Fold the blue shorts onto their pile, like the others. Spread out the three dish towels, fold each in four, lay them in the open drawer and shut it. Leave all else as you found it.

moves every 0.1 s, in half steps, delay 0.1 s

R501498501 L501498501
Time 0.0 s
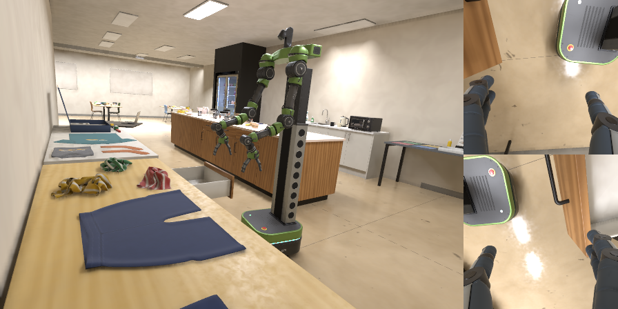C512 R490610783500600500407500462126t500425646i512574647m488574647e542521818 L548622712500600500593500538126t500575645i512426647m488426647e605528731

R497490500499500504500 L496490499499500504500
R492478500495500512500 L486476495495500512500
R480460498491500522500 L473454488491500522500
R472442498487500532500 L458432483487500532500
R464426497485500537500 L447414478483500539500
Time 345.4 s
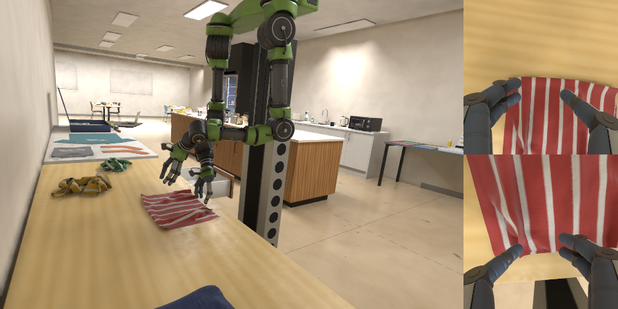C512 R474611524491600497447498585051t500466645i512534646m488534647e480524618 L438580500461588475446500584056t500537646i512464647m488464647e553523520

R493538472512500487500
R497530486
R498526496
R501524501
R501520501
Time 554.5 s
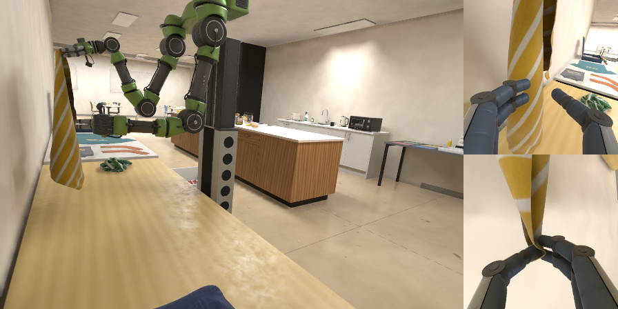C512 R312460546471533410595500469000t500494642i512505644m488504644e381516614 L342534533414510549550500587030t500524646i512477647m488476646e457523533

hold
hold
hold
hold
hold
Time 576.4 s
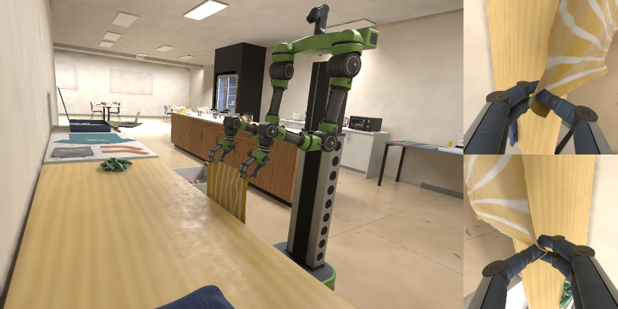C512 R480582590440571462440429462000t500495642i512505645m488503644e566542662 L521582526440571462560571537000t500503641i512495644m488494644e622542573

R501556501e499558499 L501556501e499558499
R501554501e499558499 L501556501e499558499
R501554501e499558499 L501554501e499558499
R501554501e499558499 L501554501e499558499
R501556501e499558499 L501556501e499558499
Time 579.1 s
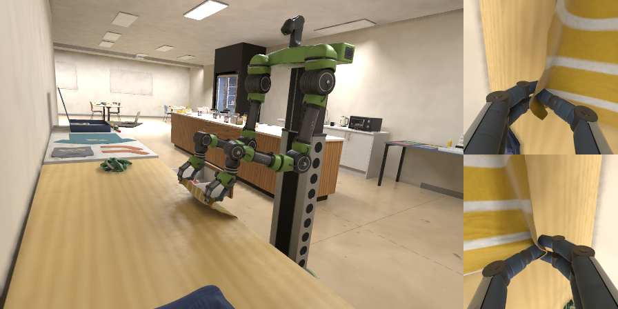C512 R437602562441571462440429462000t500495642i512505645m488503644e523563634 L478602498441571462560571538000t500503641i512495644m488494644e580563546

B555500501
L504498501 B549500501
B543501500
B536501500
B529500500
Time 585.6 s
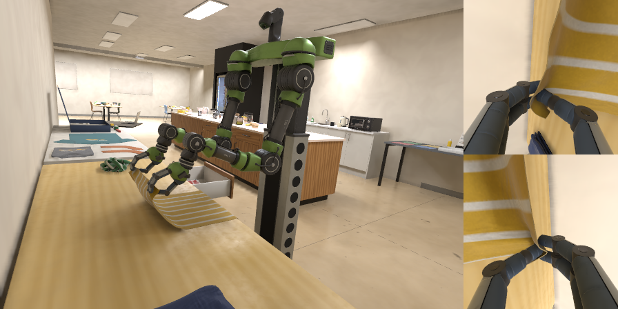C512 R395580537426549453459413474000t500495642i512505645m488503644e491562613 L436580472426549454541587526000t500503641i512495644m488494644e546561526

R574450549 L576450548
R579458550 L579458550
R580464552 L580464552
R582470553 L582470553
R582478553501500499500 L582478553501500499500
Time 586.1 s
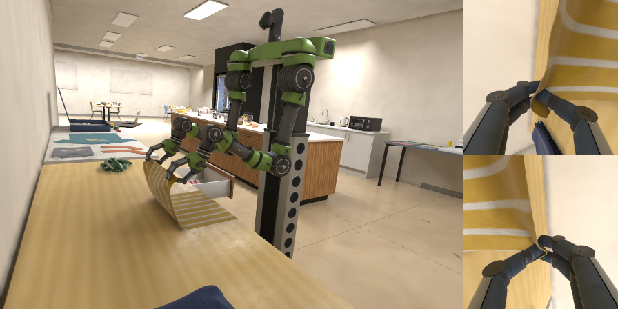C512 R409572545425547453460412475000t500495642i512505645m488503644e500564621 L449572480425547453540588525000t500503641i512495644m488494644e557564531

R582494553501500496500 L583494552501500496500
R582510553504502493500 L582510553504500493500
R582524553505500491500 L582524553505500491500
R582530553507500490500 L580530552505500491500
R580536552507500490500 L579536550507500490500
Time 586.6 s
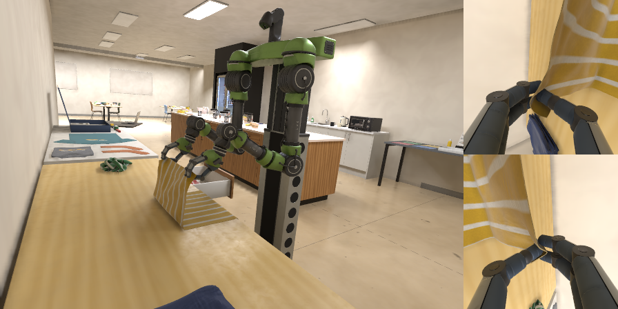C512 R425573555427551454457414473000t500495642i512505645m488503644e512564632 L465573490427551454543586527000t500503641i512495644m488494644e572564536

R577542549507500490500 L577540549507500490500
R574548546505500491500 L576548548507500490500
R571554546505500491500 L573554545507500490500
R570558545505500491500 L570558545505500491500
R570560545507500490500 L568560544507500490500
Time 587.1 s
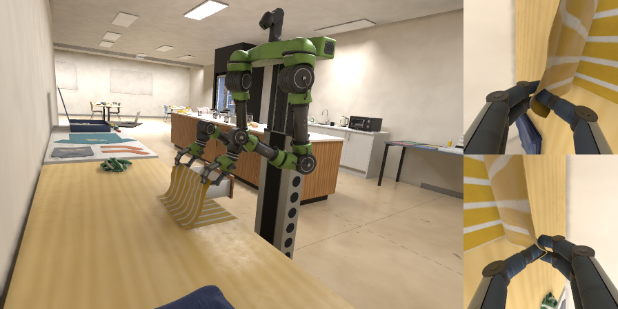C512 R440582564430557456452418470000t500495642i512505645m488503644e523562644 L480582500431557456549582531000t500503641i512495644m488494644e588562541

R568564544507500490500 L568564544505500491500
R567564542505500491500 L567564542505500491500
R564566543505500491500 L565566541505500491500
R564566543504500493500 L564566543
R563568541504500493500 L564568543505500494500
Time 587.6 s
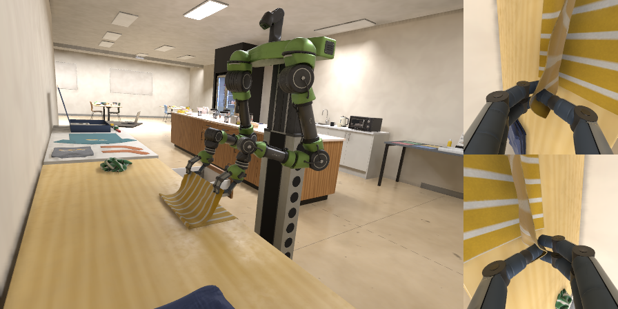C512 R453595573434563459447422467000t500495642i512505645m488503644e530557658 L493594508434563458553578534000t500503641i512495644m488494644e603557542

R564568543 L564568543
R564568543 L565568541
R563566541 L564566540
R554558536499500501500 L555558534500502500500
R542546528 L544546529499502501500
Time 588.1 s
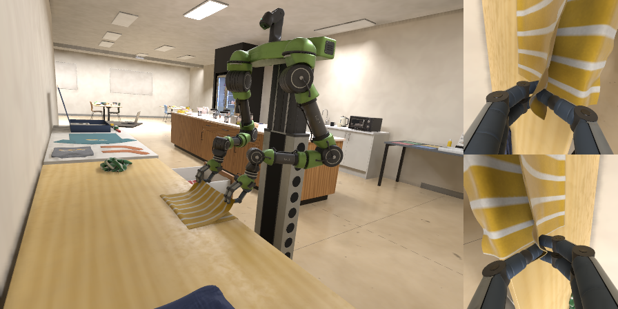C512 R465608581435565460445424466000t500495642i512505645m488503644e532550671 L506608516436565459555576535000t500503641i512495644m488494644e616550539

R528528517 L528528517
hold
hold
hold
hold
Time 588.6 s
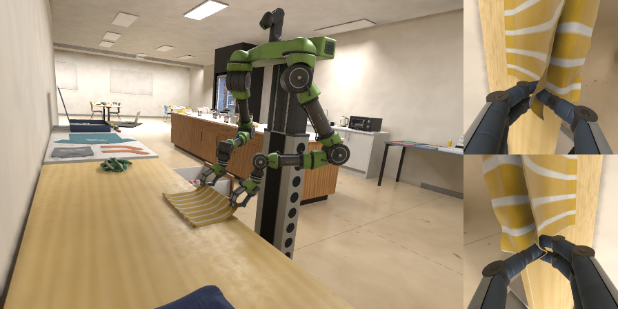C512 R470613584435564459445423466000t500495642i512505645m488503644e529547678 L511613519435564460554577534000t500503641i512495644m488494644e622547534

hold
R503504503499500501500 L503504503
R509508505 L507508507497500503500
R515516511497500506500 L515516511496500504500
R520520513496500507500 L519520515496500507500
R523524516495500509500 L523524516495500509500
R523524516495500509500 L523524519495500509500
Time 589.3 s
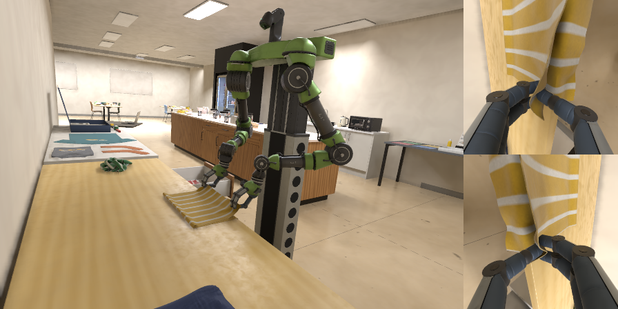C512 R473615585433561458448421468000t500495642i512505645m488503644e524545683 L513615521433561458552579533000t500503641i512495644m488494644e624545527

R521520516495500509500 L522520515495500509500
R516516512 L517516511
R510510507497498503500 L510510507
hold
hold
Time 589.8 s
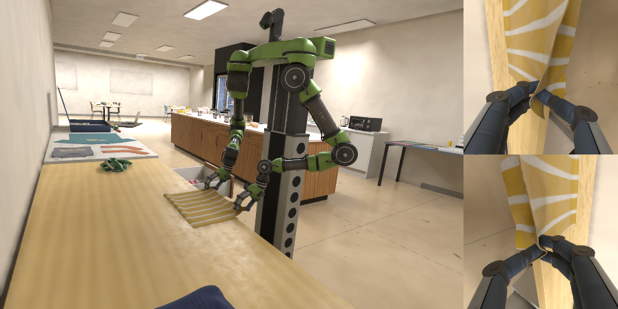C512 R476618587431557456452418469000t500495642i512505645m488503644e515543687 L516618523431558457549582531000t500503641i512495644m488494644e624543516

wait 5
R500502500
L500502500
hold
hold
hold
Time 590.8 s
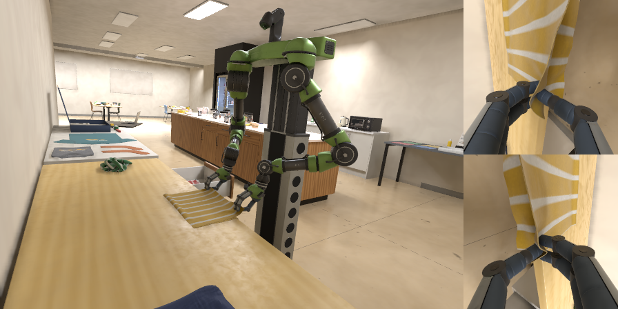C512 R476619587431557456452418469000t500495642i512505645m488503644e515543687 L516619523431558457549582531000t500503641i512495644m488494644e624543516

Rt500519489i500484491 Li500515492
Rt500509495i500493496m500495497 Lt500493496i500506497m500506497
Rt500489501i500511500m500514501 Lt500513502i500488501m500489501
Rt500477504i500522502m500525503 Lt500526504i500478502m500477502
Rt500472504i500526502m500527502 Lt500529505i500474502m500475503
Rt500481502i500518501m500518501 Li500482502m500483502
Rt500492500i500508500m500508500 Lt500508501i500492501m500493501
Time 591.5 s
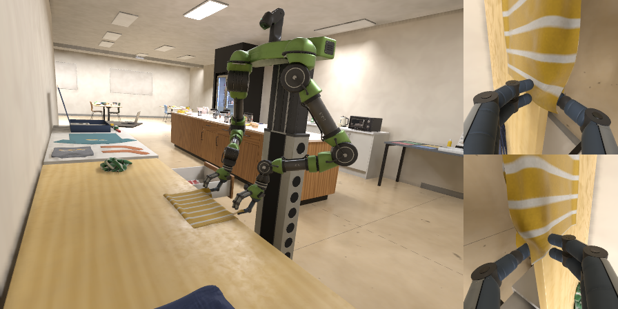C512 R476619587431557456452418469030t500476645i512523646m488523646e515543687 L516619523431558457549582531030t500524645i512477646m488476646e623543516

Rt500498500 Lt500502500i500498500m500498500
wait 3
B497500500
B486499499
B470499499
L504496504499500501500 B455498498
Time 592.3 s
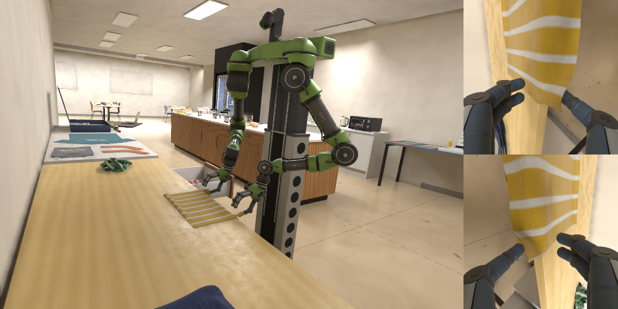C512 R477619588431558456451418469046t500468645i512531646m488531646e516543688 L517619523431558457549581531046t500532646i512469647m488469647e625543517

B447498498
B447497498
B454498499
R496502496500502500500 B468499499
B485500499
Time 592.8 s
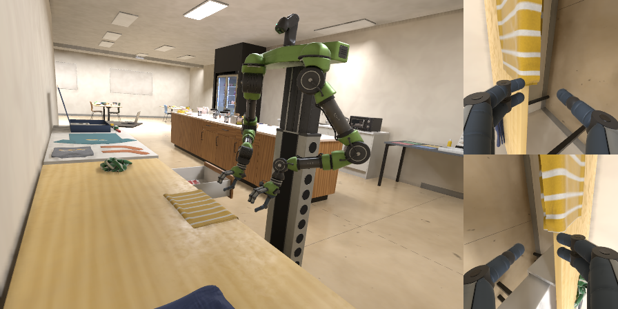C512 R499618604430557456452418470046t500468645i512531646m488531646e537543702 L539618539430557457548582530046t500532646i512469647m488469647e645543530

hold
hold
hold
hold
R504498504
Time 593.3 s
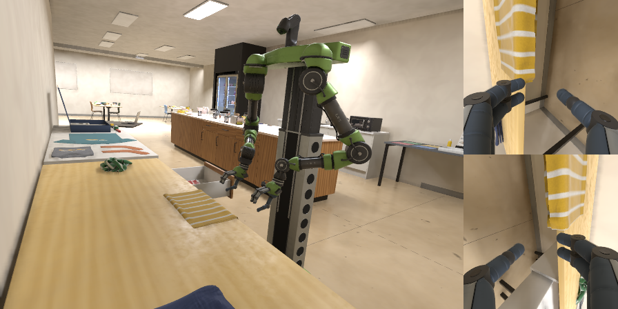C512 R500619605430557457451418470046t500468645i512531646m488531646e539543704 L540619540430558457549582530046t500532646i512469647m488469647e647543532

hold
hold
hold
hold
hold
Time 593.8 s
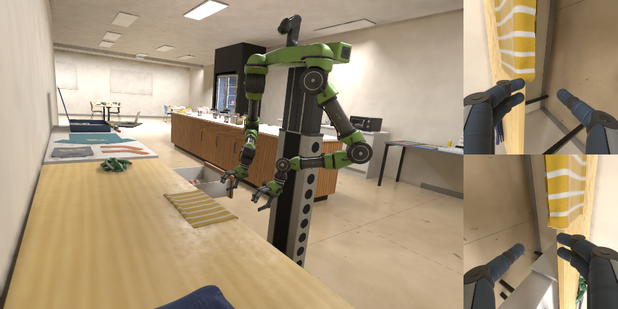C512 R501619605430557457451418470046t500468645i512531646m488531646e540543704 L541618540430557457549582530046t500532646i512469647m488469647e648543532

hold
hold
hold
hold
hold
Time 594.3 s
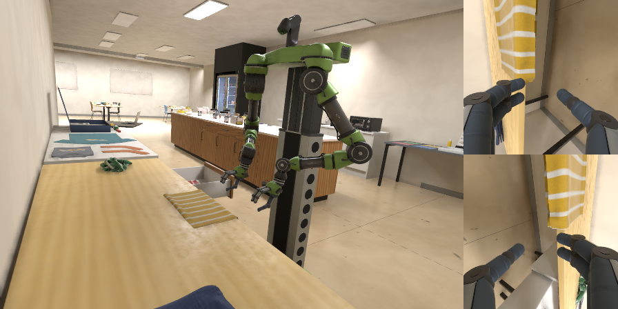C512 R500619605430557457451418470046t500468645i512531646m488531646e540543704 L541618540430557457549582530046t500532646i512469647m488469647e648543532

R501502493499500501500t500499500i500501500m500501500 L494492497504496501500
R504504484497500503500t500497500i500503500m500503500 L490484493511490502500t500501500i500499500m500499500
R504510471496500507500 L481470488520484505500
R505512462493500510500t500496500i500504500m500504500 L472460483529478507500
R508516456493498510500 L468452479532474510500i500499500
R508516453492498512500t500496500i500504500m500504500 L466450477534472510500t500501500i500499500m500499500
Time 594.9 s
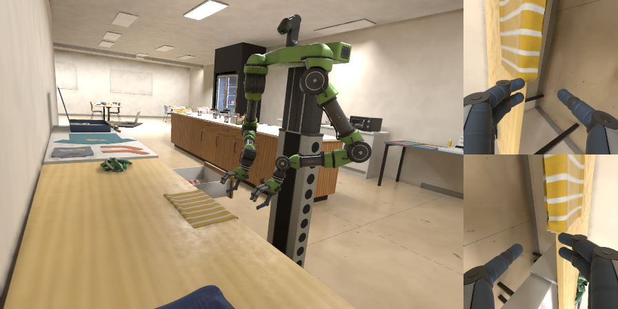C512 R501620602428554456454416472052t500465645i512534646m488534646e535545702 L539615539432560457545580540047t500533646i512469647m488468647e650544542

R508516453492498512500 L466450477534472510500
R509516451492500512500t500497500i500504500m500504500 L464450478534472510500t500501500i500499500m500499500
R508514453493500510500 L458454478534470510500i500499500m500499500
R506514452493500510500t500497500i500503500m500503500 L450460478534470507500t500501500i500498500m500499500
R505512453493500510500 L438472481534468504500m500499500
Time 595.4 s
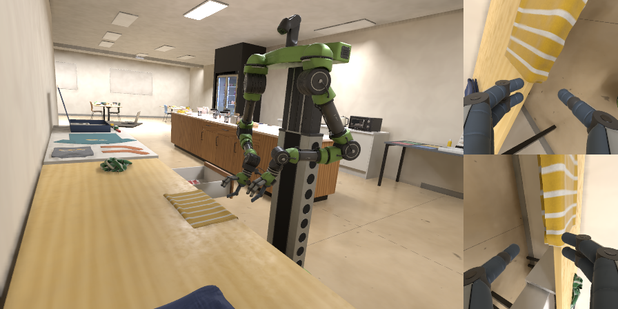C512 R502623593425546453461411476061t500460645i512538646m488539646e527551694 L532606535437566459530569565049t500534646i512468647m488468647e646547562

R505510453493498510500t500497500i500503500m500503500 L428480483533468500500t500501500m500498500
R505508453493500510500 L421486485532468497500t500501500
R507508454493500510500t500498500i500503500m500503500 L419490485534468496500t500502500i500499500
R507508454493500510500 L417490487534468496500
R505508456493500510500t500498500i500503500m500502500 L416490485532468497500i500499500m500499500
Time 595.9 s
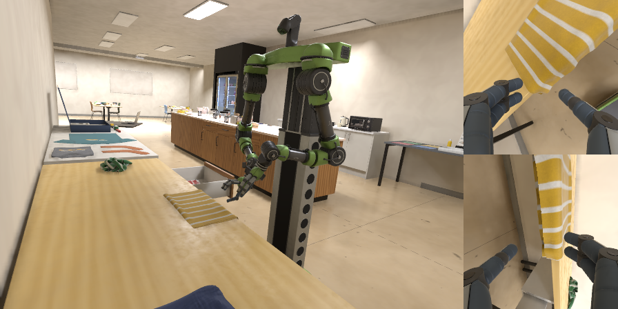C512 R503625583422538451467408480068t500457645i512542646m488542646e525555685 L518602532445575462513552584052t500535646i512466647m488466647e629556563

R505508456493500510500t500498500m500502500 L419490485532468497500i500499500
R505508456493500510500t500497500i500502500m500503500 L419490485532468497500t500501500i500498500m500499500
R507508454493500510500i500502500m500502500 L419488485532468497500m500499500
R505508456495500509500t500498500i500502500m500502500 L419490485532468494500m500499500
R502506456495500509500 L416492488531468493500m500499500
